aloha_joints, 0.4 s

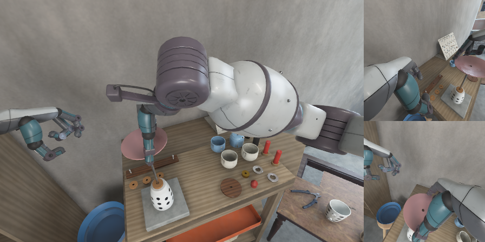R joints 77 20 -53 109 32 -102 83, 719 59 355, 9 30 -95, 96 -29 1, 85, tips 21 -13 152, 22 130 153, 9 56 79. L joints 82 28 -31 56 84 -93 -22, 855 234 346, -30 -29 -91, -69 73 -1, 29, tips 24 -24 133, 24 -92 135, 9 -54 93. Torso joints 534. Camera 374 142 652, 69 -41 -59, -57 -82 -10
[1.425, 0.496, -0.538, 0.985, 1.459, -1.620, -0.378, 0.24, 0.024, -0.024, 0.133, 0.024, -0.092, 0.135, 0.009, -0.054, 0.093, 1.345, 0.354, -0.920, 1.906, 0.566, -1.779, 1.440, 0.72, 0.021, -0.013, 0.152, 0.022, 0.130, 0.153, 0.009, 0.056, 0.079, 0.534]

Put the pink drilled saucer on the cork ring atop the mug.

[1.425, 0.496, -0.538, 0.986, 1.459, -1.620, -0.378, 0.24, 0.024, -0.024, 0.133, 0.024, -0.092, 0.135, 0.009, -0.054, 0.093, 1.337, 0.356, -0.923, 1.907, 0.560, -1.772, 1.441, 0.59, 0.022, -0.001, 0.155, 0.022, 0.118, 0.156, 0.009, 0.056, 0.079, 0.534]
